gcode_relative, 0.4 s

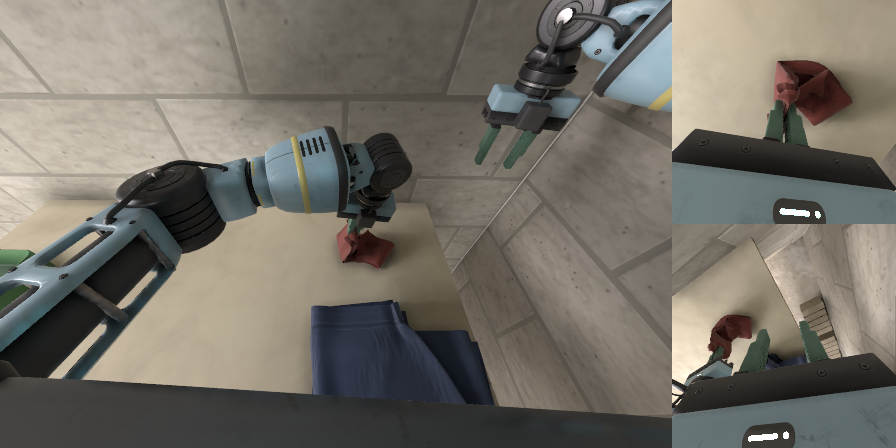R 589 -288 274, -1 1 -100, -22 -98 0, 43. L 534 -21 109, 13 18 -97, 8 -98 -17, 5. Base. Head 3 49. Camera 187 4 520, 66 3 -75, 5 -100 0

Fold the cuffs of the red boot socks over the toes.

T2 G91 G1 X3.6 Y-33.9 Z-13.7 A3.6 B-1.2 C-5.6 S0.0
